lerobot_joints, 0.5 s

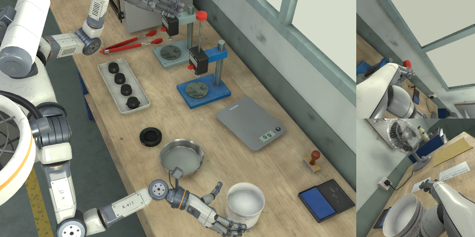R joints -14 33 12 109 -30 -47 148, 470 -462 975, 97 -7 -25, -7 -100 0, 96, tips 15 -30 112, 21 120 115, 4 122 115, -13 123 111, -28 115 94. L joints 58 25 -5 111 63 -83 108, 503 79 1313, 21 -98 1, -91 -19 38, 96, tips 15 12 123, 21 -106 124, 4 -106 125, -13 -107 122, -28 -104 102. Torso joints 608. Camera 66 -930 2031, 29 60 -75, 91 -42 1
{"right_j1.pos": -13.7, "right_j2.pos": 33.3, "right_j3.pos": 11.8, "right_j4.pos": 109.0, "right_j5.pos": -30.4, "right_j6.pos": -47.2, "right_j7.pos": 148.0, "right_grip.pos": 100, "right_thumb_x.pos": 15.0, "right_thumb_y.pos": -30.2, "right_thumb_z.pos": 112.5, "right_index_x.pos": 20.9, "right_index_y.pos": 120.2, "right_index_z.pos": 115.1, "right_middle_x.pos": 3.8, "right_middle_y.pos": 122.2, "right_middle_z.pos": 115.2, "right_ring_x.pos": -12.6, "right_ring_y.pos": 123.4, "right_ring_z.pos": 111.0, "right_little_x.pos": -28.1, "right_little_y.pos": 115.1, "right_little_z.pos": 94.2, "left_j1.pos": 58.0, "left_j2.pos": 25.1, "left_j3.pos": -5.0, "left_j4.pos": 110.8, "left_j5.pos": 63.4, "left_j6.pos": -83.0, "left_j7.pos": 108.0, "left_grip.pos": 100, "left_thumb_x.pos": 15.0, "left_thumb_y.pos": 12.0, "left_thumb_z.pos": 123.1, "left_index_x.pos": 21.1, "left_index_y.pos": -105.6, "left_index_z.pos": 124.2, "left_middle_x.pos": 3.9, "left_middle_y.pos": -106.2, "left_middle_z.pos": 125.3, "left_ring_x.pos": -12.6, "left_ring_y.pos": -106.9, "left_ring_z.pos": 121.5, "left_little_x.pos": -28.2, "left_little_y.pos": -104.4, "left_little_z.pos": 102.2, "t1.pos": 607.7}

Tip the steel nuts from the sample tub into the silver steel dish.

{"right_j1.pos": -3.7, "right_j2.pos": 29.5, "right_j3.pos": 7.0, "right_j4.pos": 96.1, "right_j5.pos": -36.9, "right_j6.pos": -42.1, "right_j7.pos": 150.3, "right_grip.pos": 100, "right_thumb_x.pos": 14.9, "right_thumb_y.pos": -23.1, "right_thumb_z.pos": 116.5, "right_index_x.pos": 20.9, "right_index_y.pos": 108.1, "right_index_z.pos": 122.6, "right_middle_x.pos": 3.9, "right_middle_y.pos": 111.7, "right_middle_z.pos": 121.9, "right_ring_x.pos": -12.5, "right_ring_y.pos": 112.8, "right_ring_z.pos": 118.7, "right_little_x.pos": -28.2, "right_little_y.pos": 106.7, "right_little_z.pos": 100.8, "left_j1.pos": 58.0, "left_j2.pos": 25.1, "left_j3.pos": -5.0, "left_j4.pos": 110.8, "left_j5.pos": 63.5, "left_j6.pos": -83.0, "left_j7.pos": 108.0, "left_grip.pos": 100, "left_thumb_x.pos": 15.0, "left_thumb_y.pos": 12.0, "left_thumb_z.pos": 123.1, "left_index_x.pos": 21.1, "left_index_y.pos": -105.6, "left_index_z.pos": 124.2, "left_middle_x.pos": 3.9, "left_middle_y.pos": -106.2, "left_middle_z.pos": 125.3, "left_ring_x.pos": -12.6, "left_ring_y.pos": -106.9, "left_ring_z.pos": 121.5, "left_little_x.pos": -28.2, "left_little_y.pos": -104.4, "left_little_z.pos": 102.2, "t1.pos": 607.7}
